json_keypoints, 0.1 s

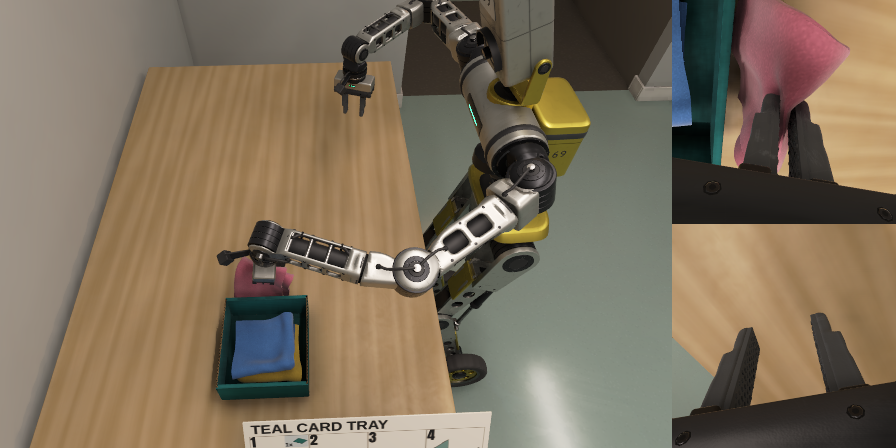R 345 -346 132, -1 0 -100, 93 -36 -1, 40. L 608 224 147, 14 -29 -95, -7 -96 28, 9. Base. Camera 484 865 1128, -4 -61 -79, -100 7 0
{"right": {"points": [345.5, -346.0, 252.2, 316.9, -334.9, 132.3, 372.8, -356.6, 132.0]}, "left": {"points": [590.9, 258.8, 260.9, 607.1, 210.4, 151.3, 609.2, 237.8, 143.2]}, "base": [0.0, 0.0, 0.000]}

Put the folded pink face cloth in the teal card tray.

{"left": {"points": [590.0, 278.0, 253.3, 607.7, 227.7, 145.1, 609.7, 251.7, 137.2]}}
